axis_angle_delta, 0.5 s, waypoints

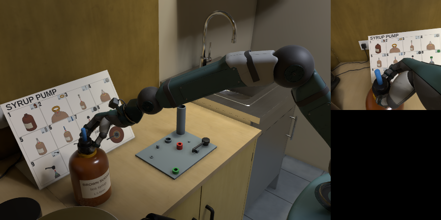R 657 417 996, 12 71 -69, 97 -24 -8, 40, tips 10 18 124, 24 73 126, 7 74 125. Camera -4 781 1500, 61 -64 -48, -72 -69 0

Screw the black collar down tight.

position: 0.2 -0.2 -0.2; rotation: 0.82 -0.06 -0.56 2.4; gripper: 4.6; thumb: -0.1 -0.3 0.0; index: 0.0 0.4 0.1; middle: 0.0 0.3 0.1
